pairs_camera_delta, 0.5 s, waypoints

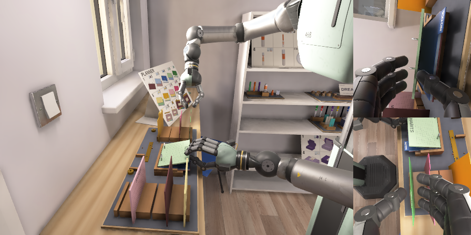R 58 -58 903, -5 98 -17, -100 -3 7, 16, tips 0 -18 145, 23 16 146, 0 16 147, -23 16 146. L 51 121 714, -93 -7 37, 10 91 40, 13, tips 0 16 144, 23 -15 146, 0 -14 146, -23 -15 147. Base. Camera 455, 0 -92 -38

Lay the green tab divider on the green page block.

R: position x=+0 y=+0 z=+0 rotation rx=+0.0 ry=+0.0 rz=-0.1 grip=+1 thumb thumb_x=+0 thumb_y=-1 thumb_z=+0 index index_x=+0 index_y=+0 index_z=+0 middle middle_x=+0 middle_y=+0 middle_z=-1 ring ring_x=+0 ring_y=+0 ring_z=+0 | L: position x=+32 y=+1 z=-3 rotation rx=+0.5 ry=-0.2 rz=+0.5 grip=+1 thumb thumb_x=+0 thumb_y=+1 thumb_z=+0 index index_x=+0 index_y=+1 index_z=+1 middle middle_x=+0 middle_y=-1 middle_z=+0 ring ring_x=+0 ring_y=-1 ring_z=-1 | base forward=+0 left=+0 turn_left=+0.0
